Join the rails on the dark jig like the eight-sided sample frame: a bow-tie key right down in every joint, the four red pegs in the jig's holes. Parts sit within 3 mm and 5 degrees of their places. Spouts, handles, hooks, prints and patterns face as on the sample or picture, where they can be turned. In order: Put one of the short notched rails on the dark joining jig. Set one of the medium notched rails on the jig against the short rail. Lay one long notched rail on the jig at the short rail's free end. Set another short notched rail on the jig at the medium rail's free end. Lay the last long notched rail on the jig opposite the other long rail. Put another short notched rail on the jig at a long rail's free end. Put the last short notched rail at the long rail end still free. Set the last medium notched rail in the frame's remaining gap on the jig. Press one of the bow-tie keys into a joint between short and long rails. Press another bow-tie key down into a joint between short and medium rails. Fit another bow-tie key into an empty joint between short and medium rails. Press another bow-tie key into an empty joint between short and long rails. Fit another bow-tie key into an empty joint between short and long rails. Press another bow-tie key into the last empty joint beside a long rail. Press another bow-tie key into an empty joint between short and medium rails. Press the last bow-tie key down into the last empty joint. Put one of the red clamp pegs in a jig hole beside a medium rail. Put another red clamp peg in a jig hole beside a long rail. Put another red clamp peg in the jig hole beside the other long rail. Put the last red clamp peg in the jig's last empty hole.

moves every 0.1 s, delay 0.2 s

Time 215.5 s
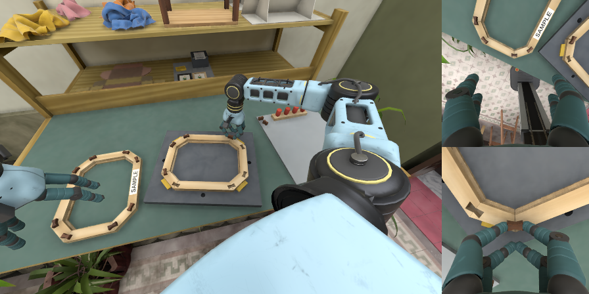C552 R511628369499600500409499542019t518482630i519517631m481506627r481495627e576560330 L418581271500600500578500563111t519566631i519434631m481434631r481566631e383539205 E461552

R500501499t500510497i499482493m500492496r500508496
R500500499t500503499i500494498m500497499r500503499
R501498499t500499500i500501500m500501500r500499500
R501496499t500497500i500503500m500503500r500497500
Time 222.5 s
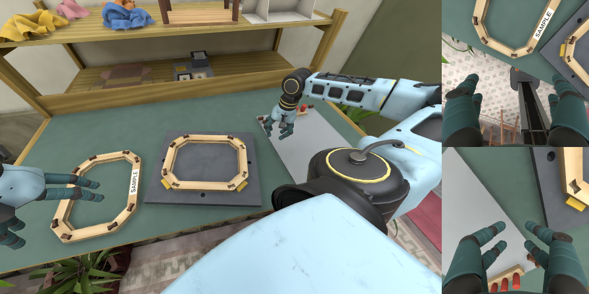C552 R561618359500600501406500533029t519477631i519523631m481523631r481477631e604544298 L418581271500600500578500563111t519566631i519434631m481434631r481566631e383539205 E461552

R569500484500497500500e509492464
R570499485500497500500
R570499484500496499500
R569499484500496499500
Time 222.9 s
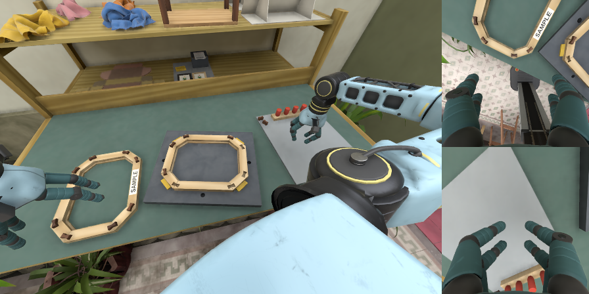C552 R585618355499600500404499530029t519477631i519523631m481523631r481477631e608541284 L418581271500600500578500563111t519566631i519434631m481434631r481566631e383539205 E461552

R569499484500497499500
R569499484500497499500
R569500485500497499500
R567504485500497499500
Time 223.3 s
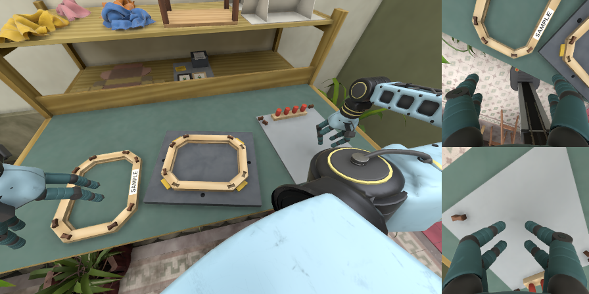C552 R609618350499600500403499526029t519477631i519523631m481523631r481477631e609540277 L418581271500600500578500563111t519566631i519434631m481434631r481566631e383539205 E461552

R563510486500497499500
R552517488
R540523491500498499500
R524520494
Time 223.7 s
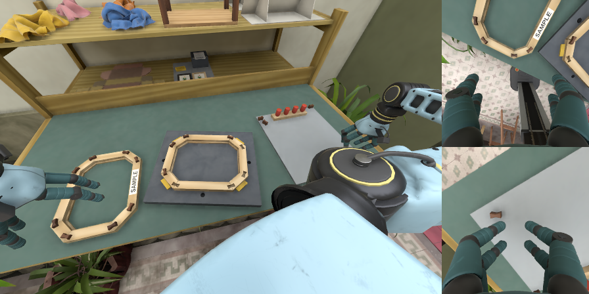C552 R631621345499600500403499522029t519477631i519523631m481523631r481477631e609543276 L418581272500600500578500563111t519566631i519434631m481434631r481566631e383539205 E461552

R512514497
R504506498
R501502499
hold
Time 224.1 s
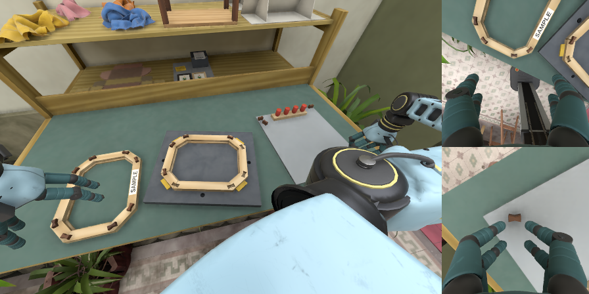C552 R637627344499600500402499521029t519477631i519523631m481523631r481477631e609546278 L418581271500600500578500563111t519566631i519434631m481434631r481566631e383539205 E461552

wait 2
R499505499
R499511499
R499516499
R499517499
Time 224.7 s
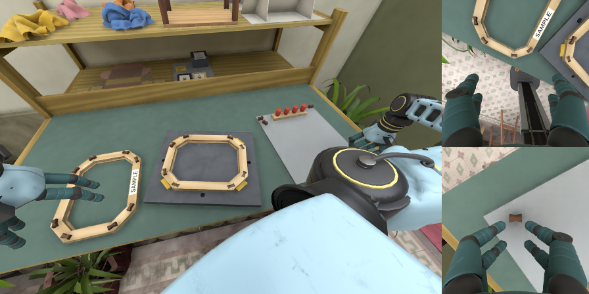C552 R638628344500600500402500521029t519477631i519523631m481523631r481477631e610546278 L418581271500600500578500563111t519566631i519434631m481434631r481566631e383539205 E461552

R500514499
R500509498
R500504499
hold
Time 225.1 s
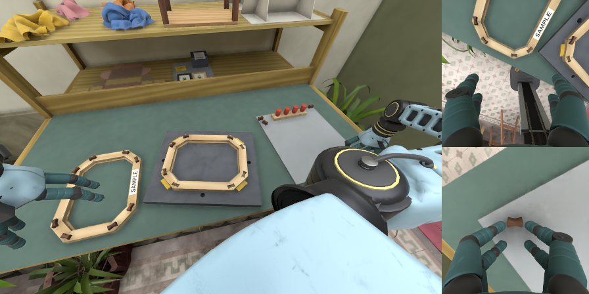C552 R637634344500600500402500521029t519477631i519523631m481523631r481477631e609548280 L418581271500600500578500563111t519566631i519434631m481434631r481566631e383539205 E461552

hold
hold
Rt500505500i500494500m500495500r500505500
hold
Rt500505500i500494500m500495500r500505500
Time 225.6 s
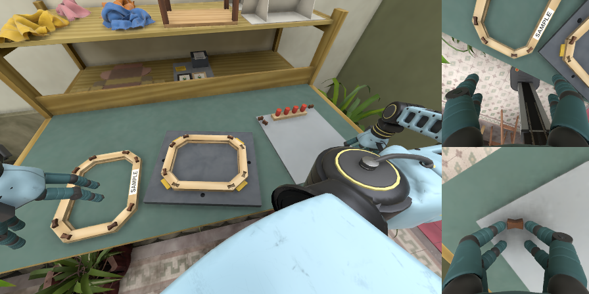C552 R638635344500600500402500521027t519478631i519522631m481522631r481478631e609549280 L418581271500600500578500563111t519566631i519434631m481434631r481566631e383539205 E461552

Rt500500499i500499500m500495500r500505500
Rt500501500i500497499m500499500r500501500
Rt500507498i500489496m500492497r500508497
Rt500513496i500480492m500484493r500515493
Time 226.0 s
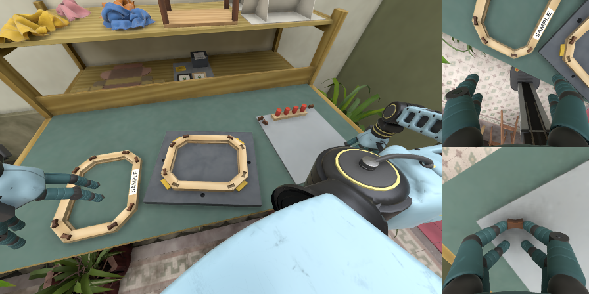C552 R638635344500600500402500521023t519480631i519519632m481517631r481484631e609549280 L418581271500600500578500563111t519566631i519434631m481434631r481566631e383539205 E461552

Rt500516493i500476489m500480490r500520490
Rt500515494m500485493r500514494
Rt500515494i500475489
R499495498
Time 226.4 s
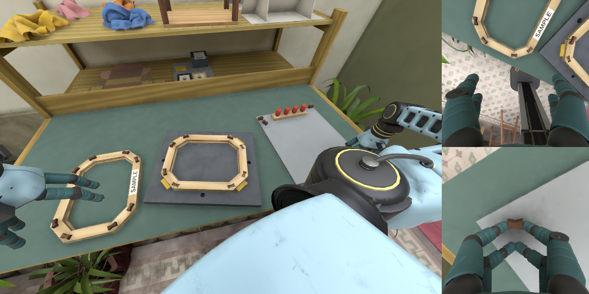C552 R638635344500600500402500521019t519483630i519518631m481506626r481494626e609549280 L418581271500600500578500563111t519566631i519434631m481434631r481566631e383539205 E461552

R497488499
R490475500
R479460501
R467454503500501499500e499481482
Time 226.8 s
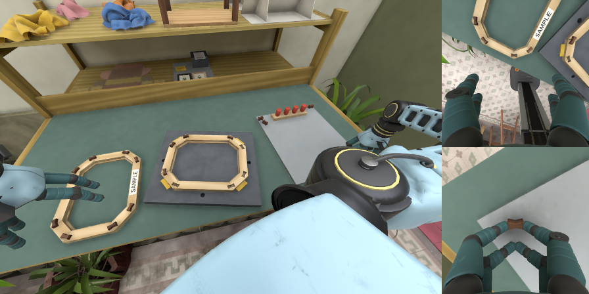C552 R636631344500600500402500521019t519483630i519518631m481506627r481494627e609547279 L418581271500600500578500563111t519566631i519434631m481434631r481566631e383539205 E461552

R458459504
R453472504500501500500
R451486504500501501500
R450495504500502501500
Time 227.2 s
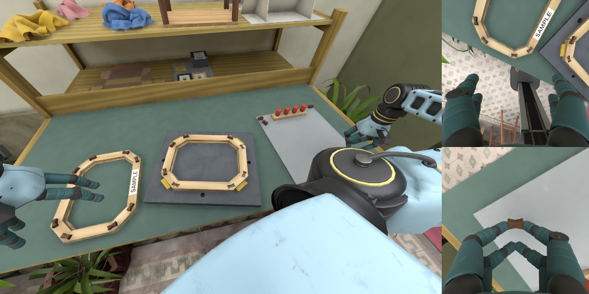C552 R624617346501600500403501522019t519483630i519518631m481506627r481494627e609541274 L418581271500600500578500563111t519566631i519434631m481434631r481566631e383539205 E461552

R450499503
R449499502500502501500
R449499500
R449499499500502501500 L500500498
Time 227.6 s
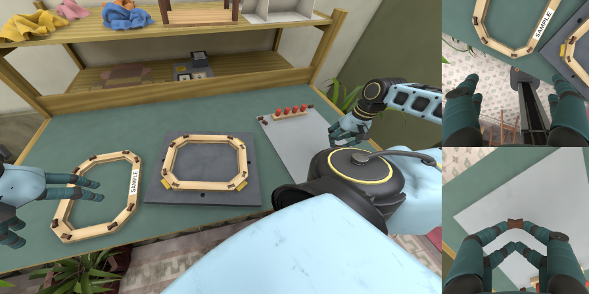C552 R607616348501600500403501524019t519483630i519518631m481506627r481494627e609538274 L418581271500600500578501563111t519566631i519434631m481434631r481566631e383539205 E461552

R450500499
R450500499
R450499498500501501500
R450499497500502501500e499505515
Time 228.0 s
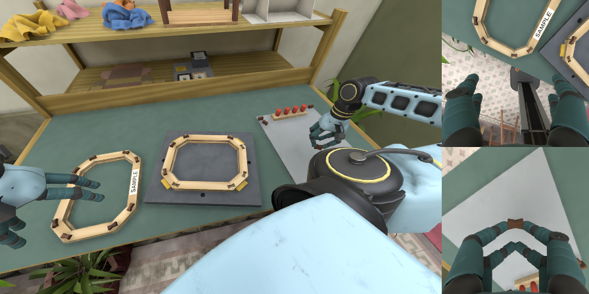C552 R589616348501600500404501526019t519483630i519518631m481506627r481494627e608537278 L418582272500600500578500563111t519566631i519434631m481434631r481566631e383539205 E461552

R450499496
R450500495500502501500
R450500494
R450499494
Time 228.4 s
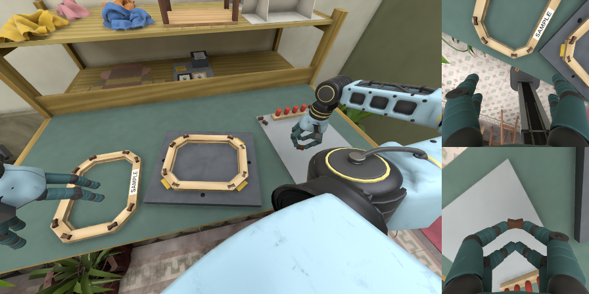C552 R572616347501600500404501528019t519483630i519518631m481506627r481494627e608539283 L418581271500600500578500563111t519566631i519434631m481434631r481566631e383539205 E461552

R451499493500501500500
R451499492500502500500
R451499491500502501500
R451500491500502501500
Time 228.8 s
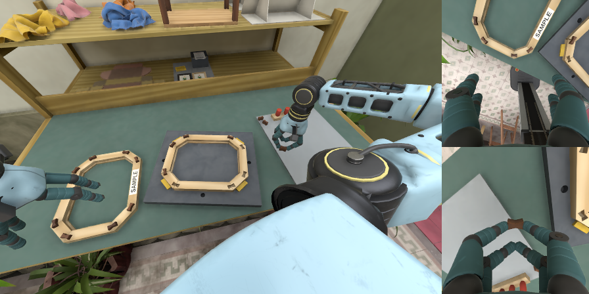C552 R555616345501600500405501530019t519483630i519518631m481506627r481494627e606541292 L418581271500600500578500563111t519566631i519434631m481434631r481566631e383539205 E461552

R451500490
R451500489500502501500
R451499488
R451499488
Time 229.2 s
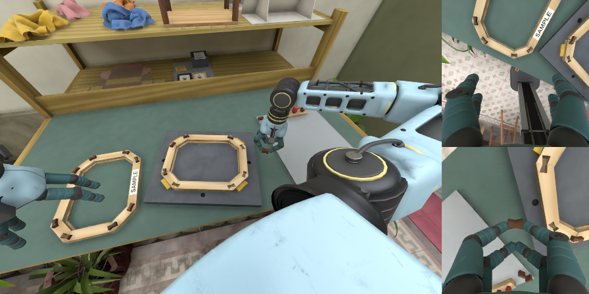C552 R538617342501600500405501532019t519483630i519518631m481506627r481494627e602545303 L418581271500600500578500563111t519566631i519434631m481434631r481566631e383539205 E461552

R452499487501501500500
R452499486501502500500
R452499485500502501500
R452500485500502501500
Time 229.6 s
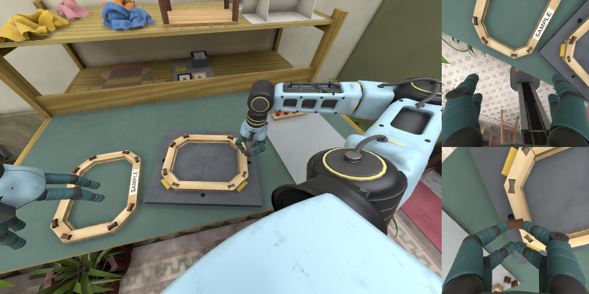C552 R521616338501600500406501534019t519483630i519518631m481506627r481494627e593551316 L418581271500600500578500563111t519566631i519434631m481434631r481566631e383539205 E461552

R452500484e461518532
R453500483500501501500
R453499483500501501500
R453499482500502501500
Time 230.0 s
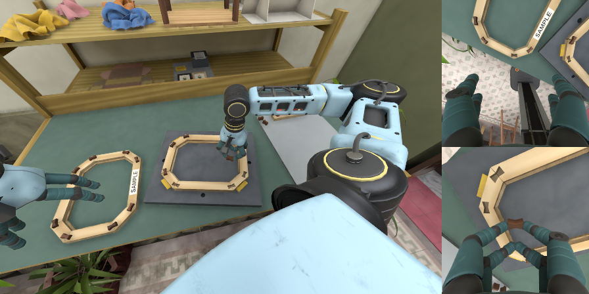C552 R504617333501600500406500535019t519483630i519518631m481506627r481494627e580558327 L418581271500600500578500563111t519566631i519434631m481434631r481566631e383539204 E461552

R453499481
R454499480
R455499480500501500500
R455500479500502501500
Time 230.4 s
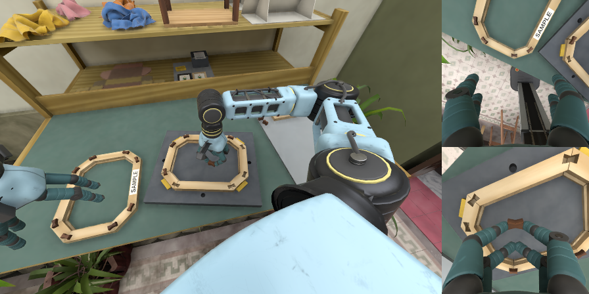C552 R488617326500600500407500537019t519483630i519518631m481506627r481494627e564563334 L418581271500600500578500563111t519566631i519434631m481434631r481566631e383539204 E461552

R455500479e449508507
R456501478500502501500e450506504
R458504479
R464510481
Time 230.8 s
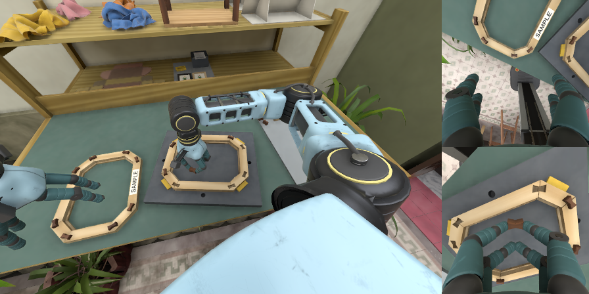C552 R473617319500600500408500539019t519483630i519518631m481506627r481494627e547566337 L418582271500600500578500563111t519566631i519434631m481434631r481566631e383539204 E461552

R471518485501501501500
R481520489
R490516494
R496509497500500501500
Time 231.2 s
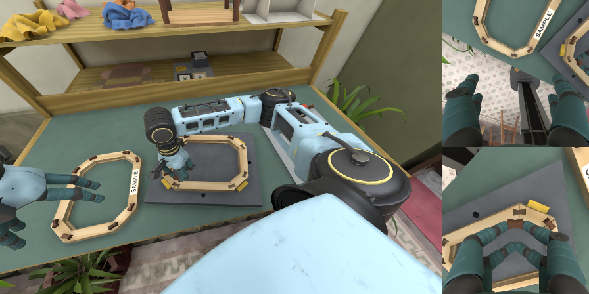C552 R462622314501600500408501540019t519483630i519518631m481506627r481494627e535570336 L418582271500600500578500563111t519566631i519434631m481434631r481566631e384539205 E461552

hold
hold
hold
hold
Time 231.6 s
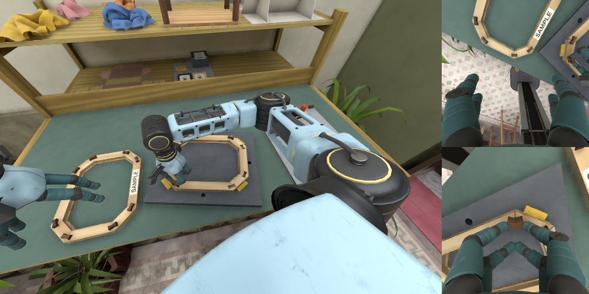C552 R460624313500600500408500540019t519483630i519518631m481506627r481494627e533571336 L418582271500600500578500563111t519566631i519434631m481434631r481566631e384539204 E461552

hold
hold
R502500500
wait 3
R502502499500501501500
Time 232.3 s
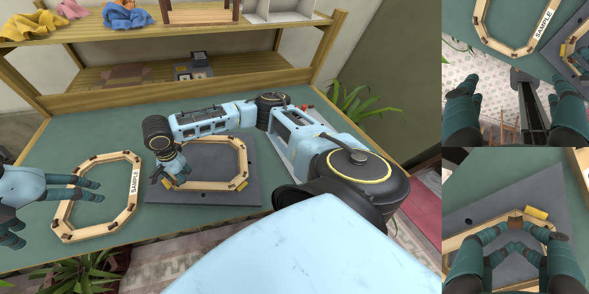C552 R461625314500600500408500540019t519483630i519518631m481506627r481494627e534571336 L418582271500600500578500563111t519566631i519434631m481434631r481566631e383539204 E461552

R502504499501502502500
R502506499
R502506500
R501506500
R501506500
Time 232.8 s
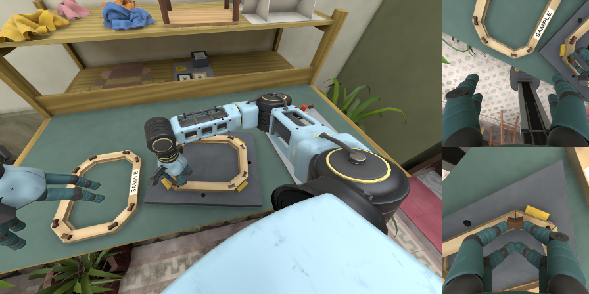C552 R461626313498600501409498542019t519483630i519518631m481506627r481494627e535572336 L418582271500600500578500563111t519566631i519434631m481434631r481566631e383539204 E461552

R501506499
R501508500
R501508500
hold
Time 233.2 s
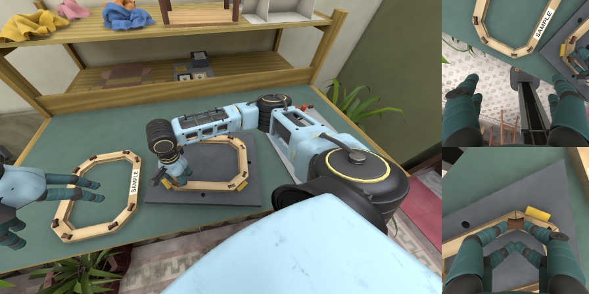C552 R461627314498600501409497542018t519483630i519518631m481506627r481494627e535572336 L418582271500600500578500563111t519566631i519434631m481434631r481566631e383539205 E461552

hold
hold
R501501500t500511497i500480492m500492496r500508496
R501500500t500504499i500493498m500497499r500503499
R501499500t500499500i500501500m500501500r500499500
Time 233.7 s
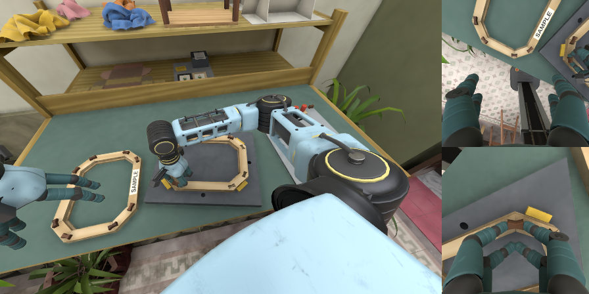C552 R461629314498600501409498542019t519483630i519518631m481506627r481494627e535573336 L418582271500600500578500563111t519566631i519434631m481434631r481566631e383539205 E461552

R501497500t500497500i500503500m500503500r500497500
R501490500t500497500i500503500m500503500r500497500
R501484499
R501485499m500503501r500497501
Rt500501500m500508502r500492502
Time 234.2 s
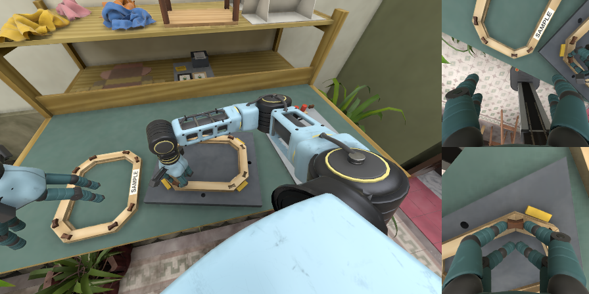C552 R461627314498600501409498542026t519479630i519521631m481509627r481491627e535572336 L418582271500600500578500563111t519566631i519434631m481434631r481566631e384539204 E461552

Rt500500501m500510503r500490503
Rm500509503r500491503
Rm500506502r500494502
hold
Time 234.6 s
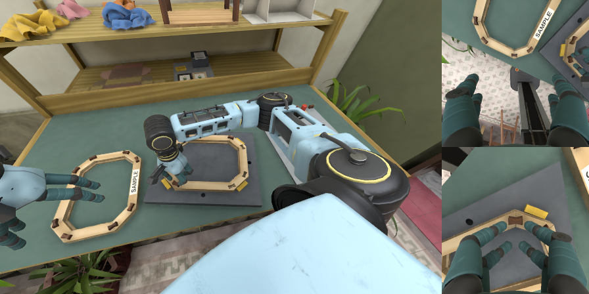C552 R461624314498600501409498542026t519479631i519522631m481516630r481483630e535571336 L418582271500600500578500563111t519566631i519434631m481434631r481566631e383539204 E461552

Rt500506500i500494500m500496501r500504501
R501499499r500504500
R500498499500499500500t500506500i500494500m500495500r500505500
Rt500506500i500494500m500494500r500505500
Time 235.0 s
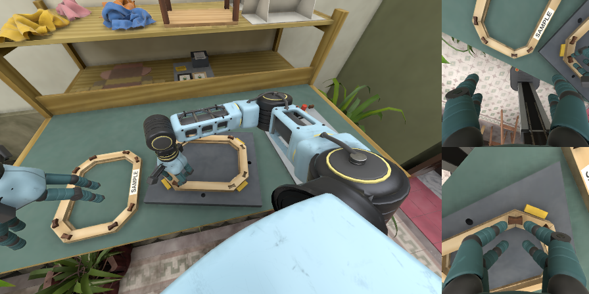C552 R461624314498600501409498542019t519483631i519518631m481517632r481482631e535571336 L418582271500600500578500563111t519566631i519434631m481434631r481566631e383539204 E461552

R500499499t500506500i500494500m500494500r500505500
R501500499499499499500i500494500r500505500
Rt500503499i500496499m500496499r500504499
Rt500501500i500498500m500498500r500503500
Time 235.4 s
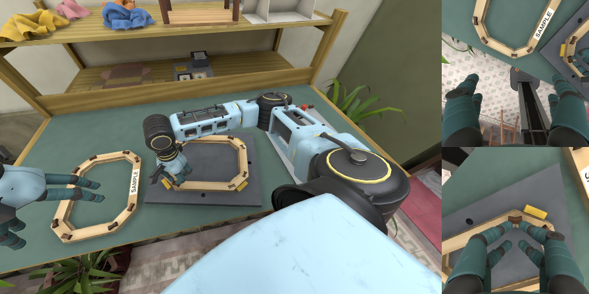C552 R461624313499600501409498541005t519490631i519512631m481511632r481488631e535571336 L418582271500600500578500563111t519566631i519434631m481434631r481566631e383539204 E461552

R501500499500499499500m500499500
hold
R500501499
R500503499
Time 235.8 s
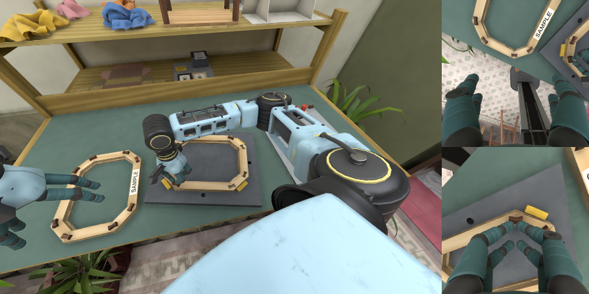C552 R461624313500600500408500540003t519491631i519510631m481509631r481491631e534571336 L418582271500600500578500563111t519566631i519434631m481434631r481566631e383539204 E461552

R500505500
R501507500
R501507500
R501508500
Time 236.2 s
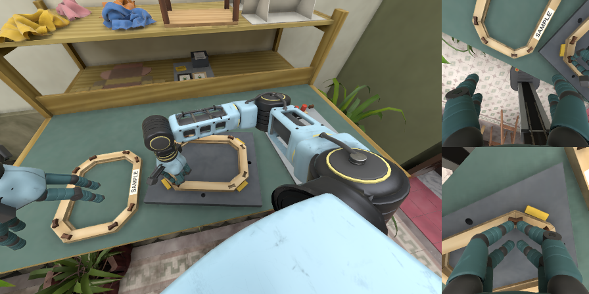C552 R461625313500600500408500540002t519491631i519509631m481509631r481491631e534572336 L418582271500600500578500563111t519566631i519434631m481434631r481566631e383539205 E461552

R500509500t500499500
R500509500i500501500
R501511500
R501512500t500498501
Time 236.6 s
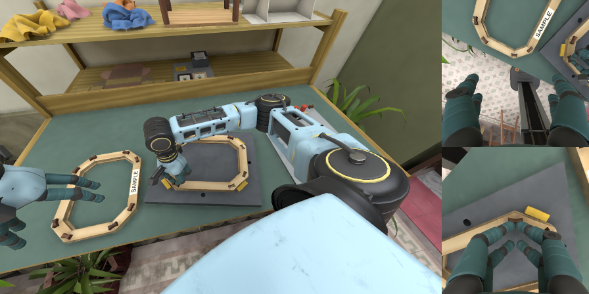C552 R460626314500600500408500540001t519491630i519508630m481509631r481491631e534572336 L418582271500600500578500563111t519566631i519434631m481434631r481566631e383539205 E461552

R500513500i500502501
R500514500
R500516500t500497502i500502502
R501517500t500499500i500499500m500496498r500504498
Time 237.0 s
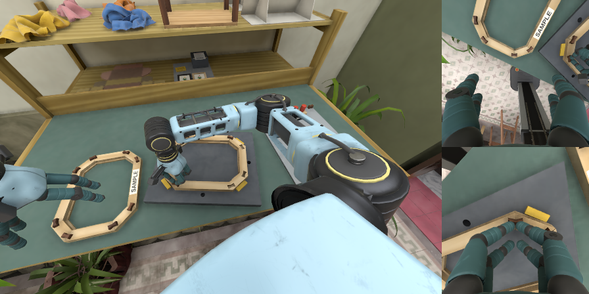C552 R460627314499600499408499540001t519492630i519509630m481509631r481491631e533573336 L418582272500600500578500563111t519566631i519434631m481434631r481566631e383539206 E461552

R499501501500500500500t500503499i500494498m500491496r500509496
R500500500501500499500t500506498i500489496m500487494r500513494
Rt500507498i500489496m500488494r500512494
L501499499
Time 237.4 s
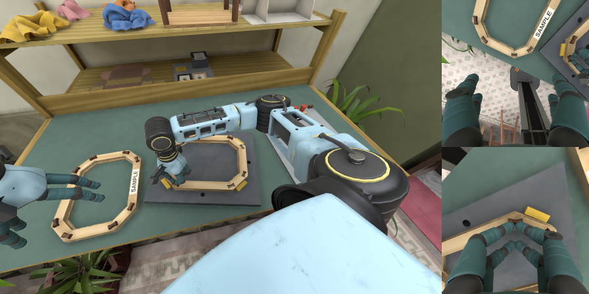C552 R460627314499600498408500540000t518493629i519505629m481506630r481494630e534573336 L418582272500600500578500563111t519566631i519434631m481434631r481566631e383539205 E461552

R502500498501500500500
hold
Rt500504499i500493497m500491496r500509496
R501496499t500503499i500495497m500492496r500508496
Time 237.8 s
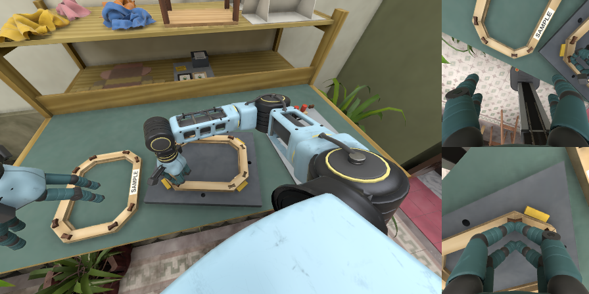C552 R460626314500600500408500540000t518493629i519505629m481506630r481494629e534572336 L418582271500600500578500563111t519566631i519434631m481434631r481566631e383539205 E461552

R501490499t500502499i500496498m500493497r500506497
R501483499t500497501i500504502m500504501r500496501
R502478499t500497501
R502482499t500498502m500503501r500497501
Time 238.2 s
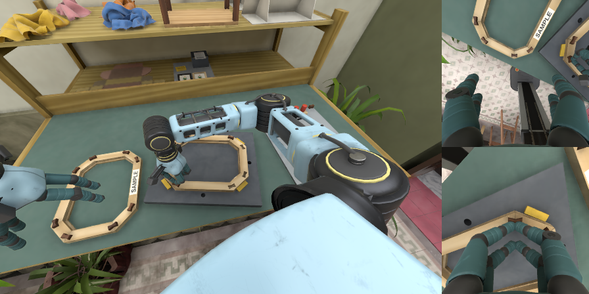C552 R460624313500600500408500540000t518492629i519506629m481507630r481493630e534571336 L418582271500600500578500563111t519566631i519434631m481434631r481566631e384539204 E461552

Ri500502501
hold
R500499500
hold
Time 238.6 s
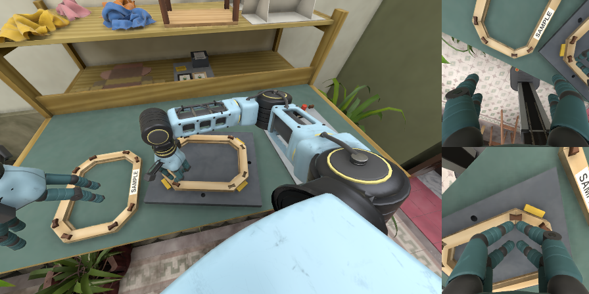C552 R461619313500600500408500540003t518490631i519509631m481509631r481491631e534570336 L418582271500600500578500563111t519566631i519434631m481434631r481566631e383539204 E461552

hold
R501498499t500490499i500511500m500511500r500489500
R501496499t500487499i500514500m500514500r500486500
R501493499t500489500
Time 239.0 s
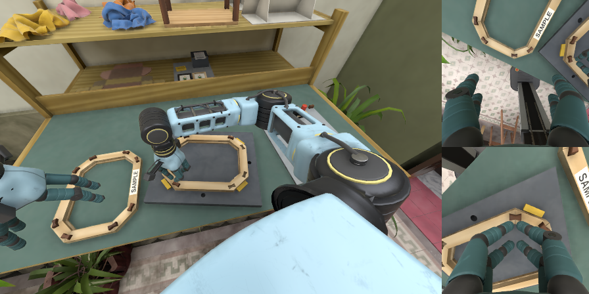C552 R461619314500600500408500540007t518488631i519511631m481511631r481488631e534570336 L418582271500600500578500563111t519566631i519434631m481434631r481566631e384539204 E461552

R501492499m500506500r500494500
R501492499
R501494500
hold
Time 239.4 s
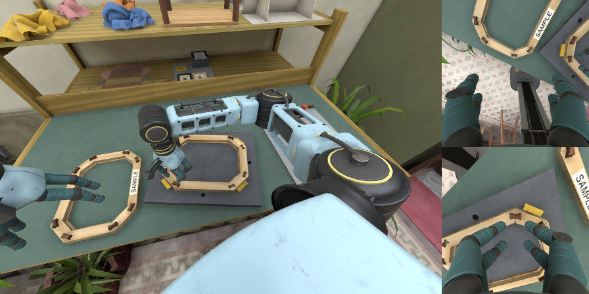C552 R461617313499600500408500540029t518477631i519523631m481522631r481477631e534569336 L418582271500600500578500563111t519566631i519434631m481434631r481566631e384539204 E461552

hold
hold
B500499500
B498493500
B494481500
